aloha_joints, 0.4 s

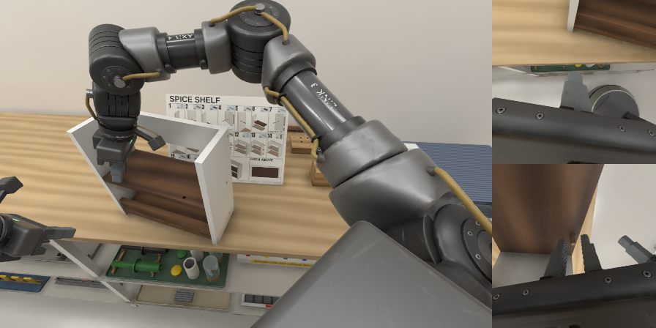R joints 112 13 -104 86 -62 16 111, 602 -29 197, 18 30 -94, -85 52 1, 22. L joints 115 32 -124 113 -34 -1 -66, 560 119 129, 29 -44 -85, -83 -55 0, 0. Torso joints 717. Base. Head -38 42. Camera 116 -51 560, 58 -46 -67, -62 -79 0
[2.004, 0.552, -2.166, 1.968, -0.588, -0.013, -1.153, 0.00, 1.954, 0.227, -1.818, 1.505, -1.079, 0.282, 1.929, 0.20, 0.717, 0.000, 0.000, 0.000, -0.664, 0.734]

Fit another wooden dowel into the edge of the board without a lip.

[2.005, 0.553, -2.165, 1.970, -0.589, -0.014, -1.151, 0.01, 2.057, 0.284, -1.791, 1.596, -1.122, 0.308, 1.982, 0.20, 0.717, 0.000, 0.000, 0.000, -0.663, 0.734]
